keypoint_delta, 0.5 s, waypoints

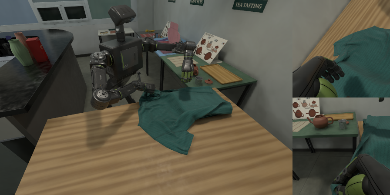R 14 634 906, -5 75 66, 100 0 7, 0, tips 13 36 125, 23 46 124, 4 49 126, -13 47 122, -27 49 109. L 250 488 810, 0 100 0, 22 0 98, 46, tips 15 -16 124, 21 -77 125, 4 -77 125, -12 -77 122, -28 -79 109. Base. Camera 1488, -2 63 78, 100 3 0

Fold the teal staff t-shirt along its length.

R499502501501500501501500501t503515494i498497498m500499498r500504501l499504501 L501500500499500499500500499t500500500i500500500m500500500r500500500l500500500 B500500500
